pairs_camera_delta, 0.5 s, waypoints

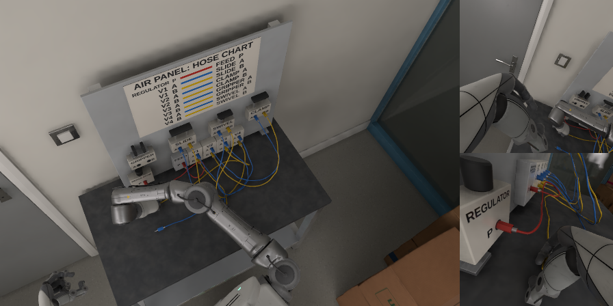R -353 227 1702, -17 21 96, 92 -32 23, 12, tips 16 31 122, 18 70 123, 7 47 80, -11 43 71. L -436 360 1108, 48 -25 84, 82 46 -33, 13, tips 16 -30 122, 18 -72 123, 7 -47 80, -11 -43 71. Base. Camera 1598, 2 -50 -87

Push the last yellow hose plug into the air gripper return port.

R: position x=+12 y=+24 z=-11 rotation rx=-0.3 ry=+0.2 rz=+0.0 grip=+2 thumb thumb_x=+0 thumb_y=-1 thumb_z=+0 index index_x=-1 index_y=+2 index_z=+1 middle middle_x=+0 middle_y=-1 middle_z=+0 ring ring_x=+0 ring_y=+0 ring_z=+0 | L: position x=+0 y=+0 z=+0 grip=-1 thumb thumb_x=+0 thumb_y=+0 thumb_z=+0 middle middle_x=+0 middle_y=+0 middle_z=+0 ring ring_x=+0 ring_y=-1 ring_z=-1 | base forward=+0 left=+0 turn_left=+0.0
